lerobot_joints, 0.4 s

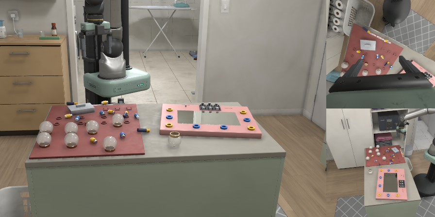R joints 13 8 -29 103 4 70 -43, 377 -277 255, 1 0 -100, 1 100 0, 107. Torso joints 501. Base. Camera 1679 -988 563, -72 60 -35, 63 78 3
{"j1.pos": 13.1, "j2.pos": 7.7, "j3.pos": -29.3, "j4.pos": 103.0, "j5.pos": 4.4, "j6.pos": 69.8, "j7.pos": -42.9, "grip.pos": 97, "t1.pos": 501.5, "forward.pos": 0.0, "left.pos": 0.0, "turn_left.pos": 0.0}

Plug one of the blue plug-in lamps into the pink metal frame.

{"j1.pos": 14.4, "j2.pos": 18.7, "j3.pos": -27.9, "j4.pos": 90.3, "j5.pos": 11.1, "j6.pos": 68.5, "j7.pos": -38.8, "grip.pos": 22, "t1.pos": 501.5, "forward.pos": 0.1, "left.pos": -0.1, "turn_left.pos": 0.0}
